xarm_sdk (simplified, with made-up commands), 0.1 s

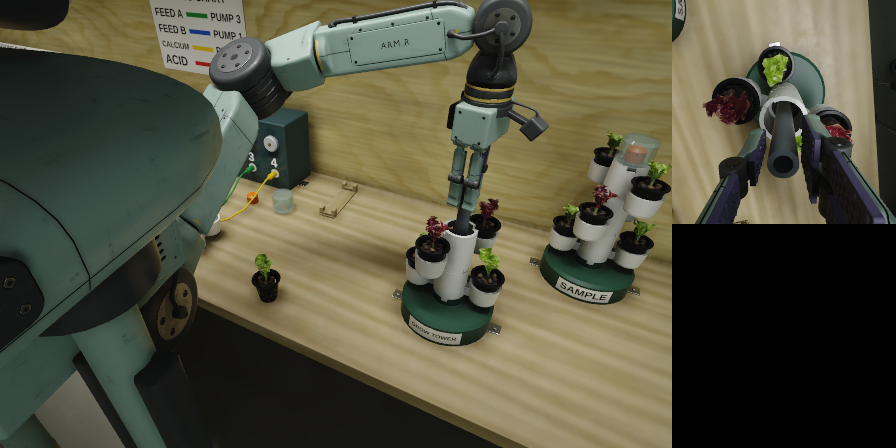R 571 -361 269, 0 0 -100, -93 36 0, 30. Base. Camera -35 -355 606, 77 28 -57, 33 -94 -1
arm.set_servo_cartesian([571.5, -361.2, 269.4, -179.8, -0.2, -111.2])
arm.set_gripper_position(212)
base.move(0.0, 0.0, 0.0)

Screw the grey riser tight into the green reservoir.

arm.set_servo_cartesian([571.5, -361.2, 269.4, -179.9, 0.0, -111.2])
arm.set_gripper_position(106)
base.move(-0.1, -0.1, 0.0)
